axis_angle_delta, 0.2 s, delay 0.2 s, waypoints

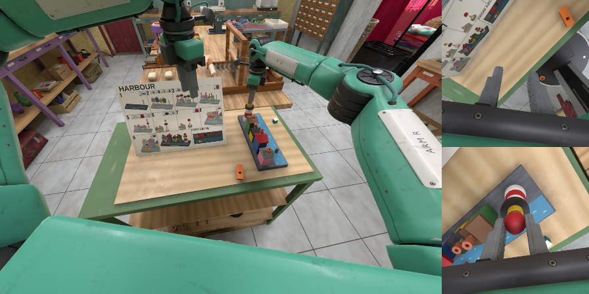R 781 -47 165, 0 2 -100, 98 -21 0, 26. L 501 149 346, 1 0 -100, -67 -74 -1, 34. Base. Camera 133 11 554, 64 9 -76, 14 -99 0

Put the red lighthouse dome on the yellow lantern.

right position: -0.1 0.0 -0.8; rotation: -0.95 -0.29 0.07 0.5; gripper: 0.0
left position: 0.0 0.0 0.0; gripper: 3.3
base: 0.0 0.0 0.0
